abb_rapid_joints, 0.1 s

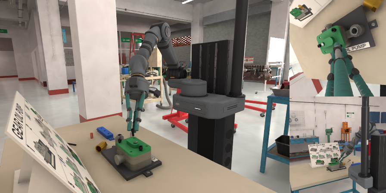R joints 99 -116 32 108 68 22 -71, 503 85 902, 42 46 -78, 34 -88 -33, 16. Torso joints 686. Base. Camera 815 610 1139, -56 -80 -19, -81 58 -3
MoveAbsJ [99.0,-115.9,31.8,108.2,68.2,22.1,-70.8], vmax, fine, tool0;
g_MoveTo 15.5;
Set_torso [686.1];
Set_base [0.0,0.0,0.0];

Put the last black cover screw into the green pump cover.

MoveAbsJ [101.2,-117.9,33.1,107.2,70.2,21.6,-73.2], vmax, fine, tool0;
g_MoveTo 6.1;
Set_base [-0.1,0.2,0.0];
